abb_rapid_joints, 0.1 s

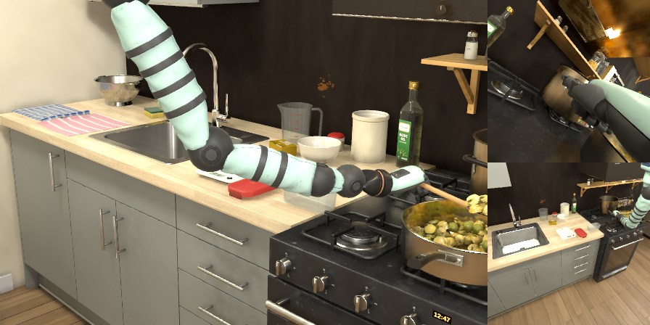R joints 10 20 61 -16 -2 -4, 689 -25 1006, 67 6 -74, 74 9 67, 0, tips 65 95 79, 22 46 56, 5 45 54, -12 42 49, -28 43 51. Torso joints 549. Base. Camera -105 -1257 1530, 25 92 -30, 96 -27 0
MoveAbsJ [10.2,19.6,61.1,-16.0,-2.0,-3.7], vmax, fine, tool0;
g_MoveTo 0.0;
Set_thumb [64.8,95.1,79.4];
Set_index [22.3,46.4,55.9];
Set_middle [5.0,44.7,53.7];
Set_ring [-11.8,42.1,49.1];
Set_little [-28.3,42.8,50.5];
Set_torso [548.7];
Set_base [0.0,0.0,0.0];

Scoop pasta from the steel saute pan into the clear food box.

MoveAbsJ [8.5,17.2,64.6,-15.7,-2.2,-3.3], vmax, fine, tool0;
Set_thumb [64.6,95.3,79.4];
Set_index [22.3,48.4,54.7];
Set_middle [5.0,46.8,52.1];
Set_ring [-11.8,44.6,47.5];
Set_little [-28.3,43.8,50.3];
Set_base [0.0,0.2,0.0];
